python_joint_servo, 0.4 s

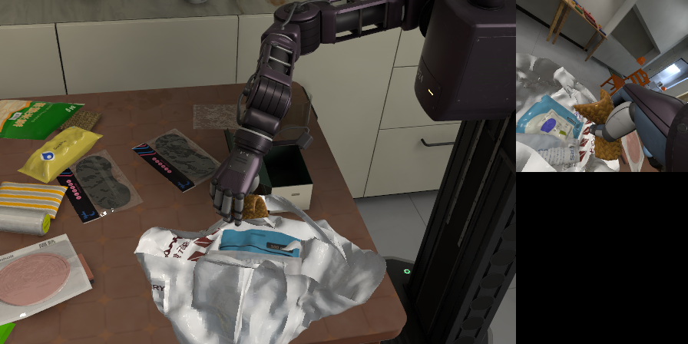R joints 84 -7 -87 68 65 -50 24, 524 256 972, 9 10 -99, 54 83 13, 8, tips 13 22 105, 18 43 106, 4 43 105, -11 40 102, -23 40 92. Torso joints 650. Base. Camera 631 995 1720, -14 -74 -65, -99 13 6
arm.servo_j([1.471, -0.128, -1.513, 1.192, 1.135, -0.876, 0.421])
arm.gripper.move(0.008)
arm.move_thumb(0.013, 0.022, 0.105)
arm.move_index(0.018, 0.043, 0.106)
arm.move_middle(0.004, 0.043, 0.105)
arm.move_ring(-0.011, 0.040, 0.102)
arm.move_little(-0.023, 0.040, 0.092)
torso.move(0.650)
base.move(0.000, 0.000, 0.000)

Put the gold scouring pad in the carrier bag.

arm.servo_j([1.338, -0.183, -1.615, 1.079, 1.044, -0.725, 0.425])
arm.gripper.move(0.000)
arm.move_thumb(0.013, 0.025, 0.104)
arm.move_index(0.018, 0.042, 0.105)
arm.move_ring(-0.010, 0.038, 0.102)
arm.move_little(-0.023, 0.039, 0.092)
